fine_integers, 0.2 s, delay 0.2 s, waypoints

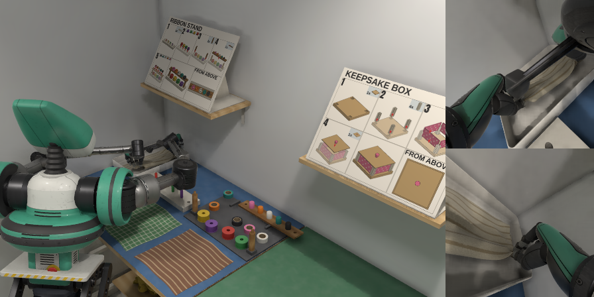R 810 -268 42, 41 -18 -89, 88 35 33, 0, tips 16 36 123, 21 48 125, 7 47 126, -12 47 122, -28 49 109. L 667 -134 48, 28 -1 -96, -84 -48 -24, 0, tips 15 -44 124, 21 -58 125, 4 -56 125, -13 -52 122, -27 -54 109. Base. Camera -1235 -657 1165, 88 7 -47, 8 -100 1
80987,-26813,4227,15660,21781,1298,0,1615,3634,12301,2079,4750,12471,693,4735,12570,-1237,4726,12166,-2802,4884,10902,66695,-13419,4774,-25645,15180,-3721,0,1455,-4376,12405,2075,-5808,12457,440,-5596,12515,-1257,-5217,12155,-2728,-5410,10939,0,0,0

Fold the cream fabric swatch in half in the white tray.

80562,-27262,4296,15665,21776,1298,0,1948,6573,10896,1855,3051,11633,510,3796,12008,-1237,4720,12167,-2793,4882,10903,66177,-13969,4727,-25648,15177,-3724,52,1962,-7533,10685,1997,-4213,11783,437,-4695,12103,-1258,-5210,12156,-2722,-5405,10940,36,-23,-1
